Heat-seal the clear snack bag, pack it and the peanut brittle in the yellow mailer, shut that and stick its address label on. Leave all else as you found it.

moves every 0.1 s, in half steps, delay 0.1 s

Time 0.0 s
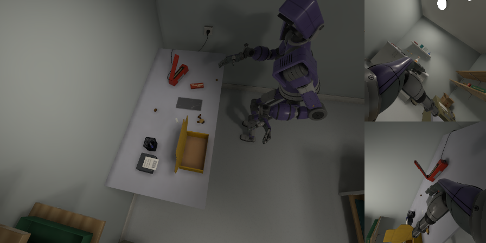C562 R562743505446492416421539548096t515488623i521606624m504606625r487607622e681756539 L592745354420507440445532577096t515512623i521394624m504394625r487393622e686734387

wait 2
Li501500500r500511501
Li502500500m501500500r500542494
Li502500500m502500500r502563467
Lr503549448
Lr502521457
Lr501502478
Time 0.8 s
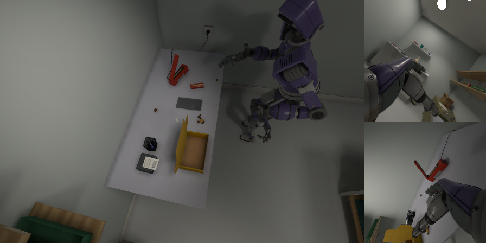C562 R562743505446492416421539548096t515488623i521606624m504606625r487607622e681756539 L592745354420507440445532577096t515512623i523395624m506394625r490460580e686734387

Lr500500492
hold
hold
Ri501500500r500489501
Ri502500500m501500500r500458494
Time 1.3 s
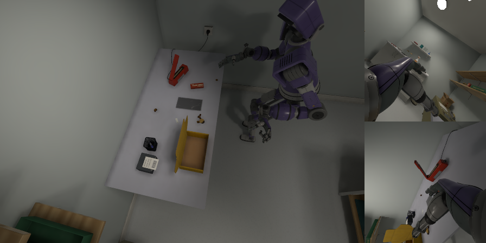C562 R562743505446492416421539548096t515488623i521606624m504606625r487604622e681756539 L592745354420507440445532577096t515512623i523394624m506394625r490460566e686734387

Ri502500500m502500500r502437467
Rm502500500r503451448
Rr502480459
Rr501497480
Rr500499493
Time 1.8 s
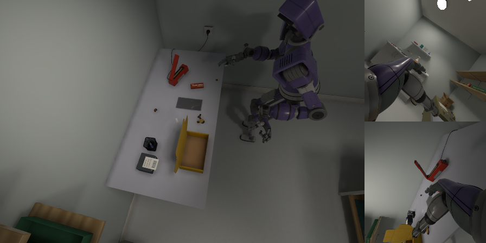C562 R562743505446492416421539548096t515488623i523606624m506606625r490540573e681756539 L592745354420507440445532577096t515512623i523394624m506394625r490460566e686734387

Rr500500495
L498500502
L492498506500504502500
L477496515500512504500e496504500
L463496524498518504500e492510502
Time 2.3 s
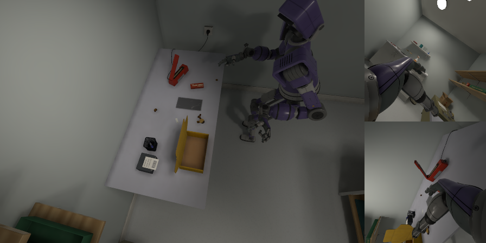C562 R563743505446492416421539548096t515488623i523606624m506606625r490540566e681756539 L590744356418505444448532579096t515512623i523394624m506394625r490460566e685735387

L450494538498526506500e488514504
L438488551496534508500e484516503
L427484567496540510500e478518503
L421482583494548512500e474520503
L418482599492554510500e474520503
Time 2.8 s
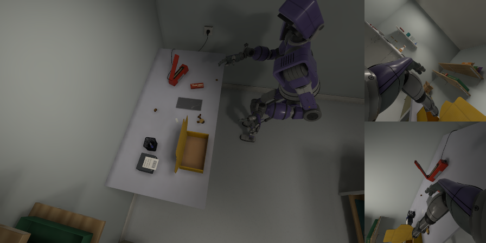C562 R562742505446492416421539548096t515488623i523606624m506606625r490540566e681756539 L574741370405498468469532590096t515512623i523394624m506394625r490460566e681738388

L417480615490558510500e468524505
L420476633490564510500e464526505
L426478649486568505500e460524504
L437480664482572503500e456524504
L451486674478574501500e452524504
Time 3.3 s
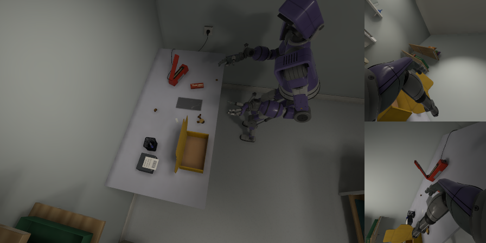C562 R562742505446492416421539548096t515488623i523606624m506606625r490540566e681756539 L552735407404490526519541589096t515512623i523394624m506394625r490460566e672746390

L467498675474572497500e450524506
L481508677470572495500e446522506
L495520676464572491500e442520506
L505536662459566486500e442516504
L516550647453560484500
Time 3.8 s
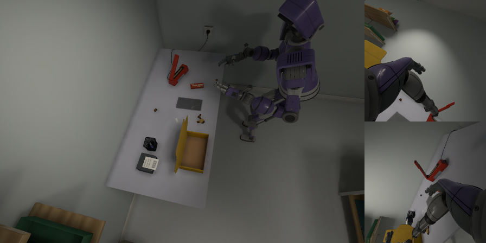C562 R562743505446492416421539548096t515488623i523606624m506606625r490540566e681756539 L548739460444513582571558540096t515512623i523394624m506394625r490460566e655753393

L521562625449554482500e438512505
L522572599447546480500e438510505
L519578575443538478500e438508507
L514580551441528478500e440506508
L509578526441520480500e442502508
